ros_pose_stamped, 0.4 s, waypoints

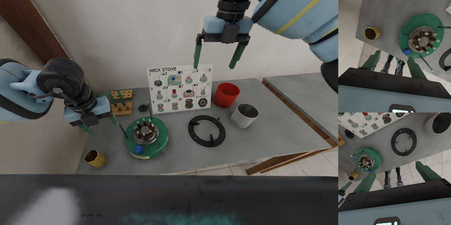R 499 -147 433, 0 0 -100, 0 -100 0, 110. L 356 241 264, 0 1 -100, 40 -92 -1, 74. Base. Camera 136 0 618, 64 0 -77, 1 -100 0
right_pose: {position: {x: 0.4994, y: -0.1468, z: 0.4329}, orientation: {x: -1.000, y: 0.000, z: 0.001, w: 0.001}}
right_gripper: {position: 0.1100}
left_pose: {position: {x: 0.3560, y: 0.2406, z: 0.2635}, orientation: {x: -0.979, y: -0.203, z: 0.001, w: 0.005}}
left_gripper: {position: 0.0741}
base: {forward: 0.0000, left: 0.0000, turn_left: 0.000}

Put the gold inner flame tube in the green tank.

right_pose: {position: {x: 0.4996, y: -0.1464, z: 0.4330}, orientation: {x: -1.000, y: 0.000, z: 0.000, w: 0.001}}
left_pose: {position: {x: 0.3563, y: 0.2409, z: 0.2635}, orientation: {x: -0.979, y: -0.203, z: 0.002, w: 0.005}}
base: {forward: -0.0024, left: -0.0595, turn_left: 0.174}
